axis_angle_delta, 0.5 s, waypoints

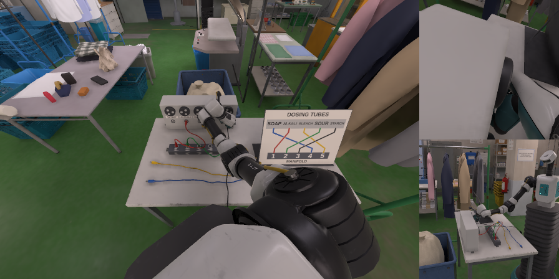R 521 -510 884, 36 -13 -92, -62 -77 -14, 0, tips 14 37 105, 18 59 108, 6 45 62, -11 44 55, -22 42 51. Base. Head -35 50. Camera 56 -48 1506, 52 -37 -77, -58 -81 0

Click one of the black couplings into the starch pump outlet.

position: 1.2 0.3 0.4; rotation: -0.31 -0.68 0.66 0.6; gripper: 0.0; thumb: 0.6 2.0 -1.3; index: 0.5 -2.2 -1.5; middle: 0.0 0.0 0.0; ring: 0.0 0.0 0.0; little: 0.0 0.0 0.0
base: 0.0 0.0 -0.1
